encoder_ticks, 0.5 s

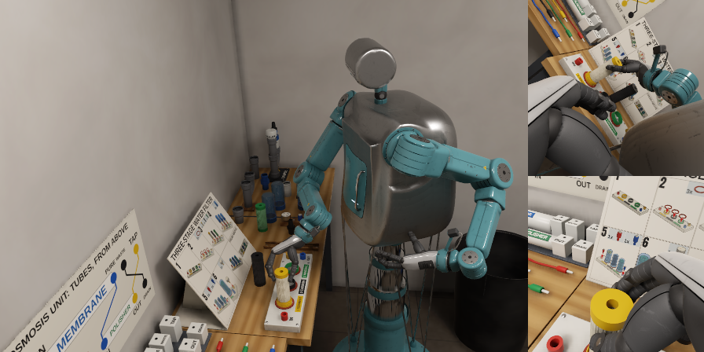R joints 42 -2 -85 88 -9 -77 122, 408 153 126, 20 52 -83, 94 -35 1, 34, tips 16 22 124, 24 71 125, 6 72 125. L joints -66 -13 37 121 118 -82 -12, 63 203 218, 24 -97 3, -91 -22 34, 96, tips 15 12 123, 21 -106 124, 4 -106 125. Torso joints 420. Base. Camera 556 1287 1017, -10 -90 -42, -98 15 -9
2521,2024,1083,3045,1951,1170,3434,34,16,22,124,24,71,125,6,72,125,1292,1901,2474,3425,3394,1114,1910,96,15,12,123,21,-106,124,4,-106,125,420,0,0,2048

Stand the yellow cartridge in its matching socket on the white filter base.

2539,2024,1055,3032,1964,1178,3464,20,17,42,119,23,62,123,6,62,122,1293,1901,2474,3425,3394,1114,1910,96,15,12,123,21,-106,124,4,-106,125,420,0,0,2048
